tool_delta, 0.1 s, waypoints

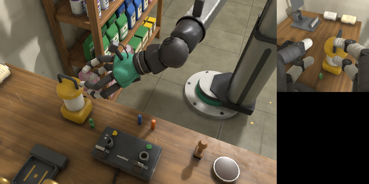R -135 514 446, -90 43 0, 0 0 100, 34, tips 18 -25 146, 18 25 146, -18 25 146, -18 -25 146. Camera 747, 0 78 62, 100 0 0

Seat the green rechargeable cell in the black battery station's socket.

R496500502501500498501t500500500i500500500m500500500r500500500
